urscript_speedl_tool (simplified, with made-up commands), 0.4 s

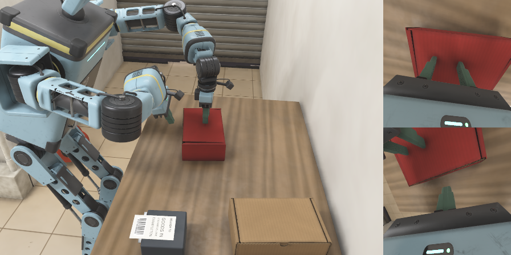R -73 680 1014, 30 93 22, -10 26 -96, 0. L 61 706 1078, 0 100 -1, -13 -1 -99, 50. Base. Camera 799, 0 58 82, 100 -1 0

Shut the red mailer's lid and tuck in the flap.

right: speedl(in_tool([0.000, 0.000, 0.000, 0.00, 0.00, 0.00]), a=5)
right: rq_move(255)
left: speedl(in_tool([0.000, -0.001, 0.016, 0.00, 0.00, 0.00]), a=5)
left: rq_move(138)
set_base([0.000, 0.000, 0.000])
